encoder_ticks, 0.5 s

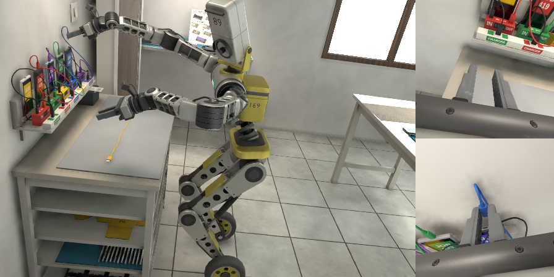R joints 109 21 -93 43 -113 48 35, 771 -230 376, 90 -5 -43, -5 -100 0, 11. L joints 120 68 -122 126 -150 53 83, 536 268 217, 91 -2 -42, -2 -100 0, 26. Torso joints 293. Base. Camera 291 1526 792, -11 -89 -45, -99 6 13
3285,2283,990,2533,764,2593,2442,11,3414,2821,655,3482,345,2646,2993,26,293,0,0,2048

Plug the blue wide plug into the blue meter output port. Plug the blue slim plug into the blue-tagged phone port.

3272,2285,980,2556,740,2584,2480,0,3414,2821,655,3482,345,2646,2992,26,293,0,0,2048
